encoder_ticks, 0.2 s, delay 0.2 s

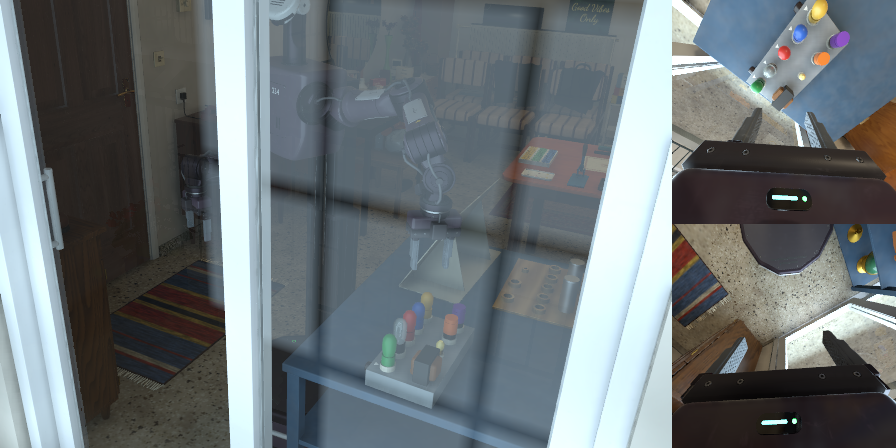R joints -2 2 -32 113 2 -110 30, 374 -41 126, 0 0 -100, 0 100 0, 110. L joints 29 110 -51 55 -83 26 106, 190 771 315, 0 0 -100, -89 46 0, 62. Torso joints 833. Base. Camera 1128 1656 961, -55 -73 -40, -81 59 3
2021,2074,1688,3336,2073,798,2385,110,2374,3301,1465,2670,1105,2347,3250,62,833,0,0,2048

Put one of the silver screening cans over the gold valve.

2021,2074,1688,3335,2073,798,2385,110,2374,3300,1465,2670,1105,2348,3250,62,833,-67,-44,2047
